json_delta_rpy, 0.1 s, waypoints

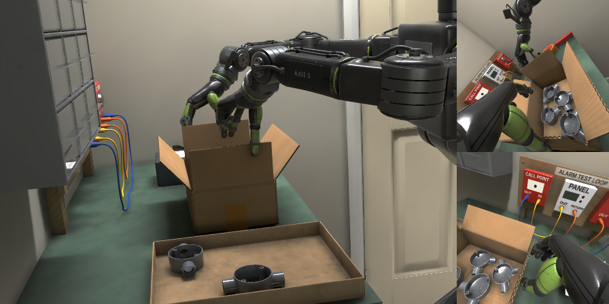R 601 -156 171, -4 42 -91, 100 9 0, 50, tips 15 14 124, 20 80 125, 4 79 125, -12 80 122, -28 82 109. L 519 77 187, 19 -13 -97, -42 89 -20, 96, tips 15 14 122, 24 -106 124, 6 -106 125, -10 -41 66, -21 -39 60. Base. Camera 559 1201 450, -1 -97 -24, -100 3 -8

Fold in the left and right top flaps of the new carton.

{"right": {"position": {"x": -4.2, "y": 51.9, "z": -17.0}, "rotation": {"roll": 0.0, "pitch": 0.1, "yaw": 4.5}, "thumb": {"thumb_x": 0.0, "thumb_y": -0.4, "thumb_z": -0.3}, "index": {"index_x": 0.7, "index_y": -1.3, "index_z": 0.1}, "middle": {"middle_x": 0.0, "middle_y": 0.6, "middle_z": 0.4}, "little": {"little_x": 0.3, "little_y": 0.3, "little_z": -0.4}}, "left": {"position": {"x": -1.1, "y": -54.6, "z": -14.0}, "rotation": {"roll": 2.7, "pitch": -2.2, "yaw": -4.7}, "grip": 0.97, "thumb": {"thumb_x": -0.5, "thumb_y": -3.5, "thumb_z": 0.9}, "index": {"index_x": 0.1, "index_y": -0.2, "index_z": -0.1}, "middle": {"middle_x": -0.1, "middle_y": -0.6, "middle_z": 0.1}, "ring": {"ring_x": 0.0, "ring_y": 0.0, "ring_z": -0.1}, "little": {"little_x": 0.6, "little_y": -0.2, "little_z": -0.9}}, "base": {"forward": -0.1, "left": -0.5, "turn_left": 0.0}}
